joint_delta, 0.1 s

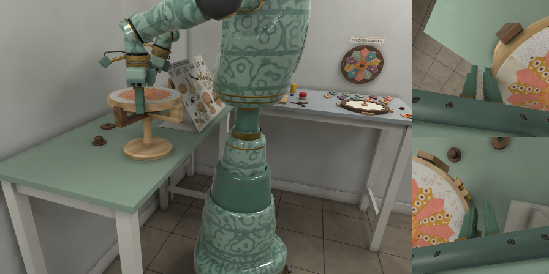R joints 88 -12 -110 89 90 -87 -59, 368 132 198, 34 6 -94, 23 -97 2, 12. L joints 28 84 -47 124 100 -90 -100, 302 394 194, 0 1 -100, 24 -97 0, 12. Torso joints 488. Base. Camera 0 1139 434, 14 -91 -38, -99 -16 2

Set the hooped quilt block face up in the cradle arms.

R491493500489498508489502 L497490497497496503501502 T499 B500500500
